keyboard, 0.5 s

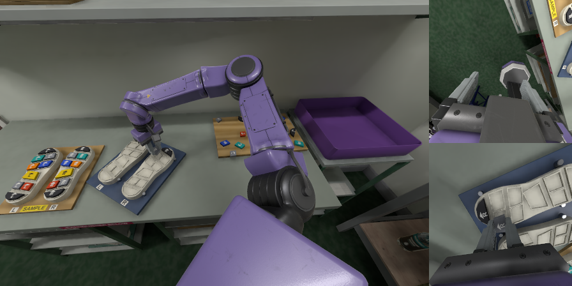R -244 498 411, 0 100 -1, -62 -1 -79, 23. L -547 287 -93, 0 100 0, 59 0 81, 94. Base. Head -54 48. Camera 1417, 0 75 67, 100 0 0

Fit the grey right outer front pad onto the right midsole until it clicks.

R> f5 s1 x23
